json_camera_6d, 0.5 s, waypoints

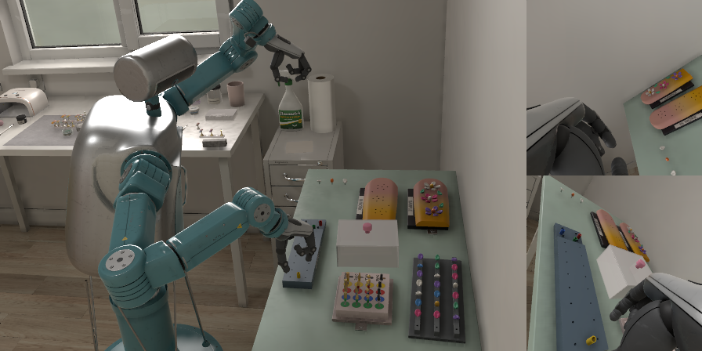R 79 195 1401, 11 88 46, 83 -34 44, 30, tips 15 15 124, 15 76 125, 6 44 74. L 78 -253 1685, 9 89 45, -99 12 -4, 7, tips 18 -31 106, 18 -63 108, 7 -43 74. Base. Camera 879, -9 -89 -45
{"right": {"position": [0.079, 0.195, 1.401], "rotation": [-0.545, -0.338, 0.768, 0.832, -0.335, 0.442], "gripper": 0.030, "thumb": [0.015, 0.015, 0.124], "index": [0.015, 0.076, 0.125], "middle": [0.006, 0.044, 0.074]}, "left": {"position": [0.078, -0.253, 1.685], "rotation": [0.087, 0.443, -0.892, -0.992, 0.122, -0.036], "gripper": 0.007, "thumb": [0.018, -0.031, 0.106], "index": [0.018, -0.063, 0.108], "middle": [0.007, -0.043, 0.074]}, "base": [0.000, 0.000, 0.000]}

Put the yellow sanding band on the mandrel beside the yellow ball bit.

{"right": {"position": [0.079, 0.204, 1.407], "rotation": [-0.544, -0.336, 0.769, 0.829, -0.357, 0.430], "gripper": 0.008, "thumb": [0.015, 0.029, 0.124], "index": [0.015, 0.064, 0.125], "middle": [0.006, 0.044, 0.074]}, "left": {"position": [0.078, -0.253, 1.685], "rotation": [0.087, 0.443, -0.892, -0.992, 0.122, -0.036], "gripper": 0.007, "thumb": [0.017, -0.030, 0.106], "index": [0.018, -0.063, 0.108], "middle": [0.007, -0.043, 0.073]}, "base": [0.000, 0.000, 0.000]}
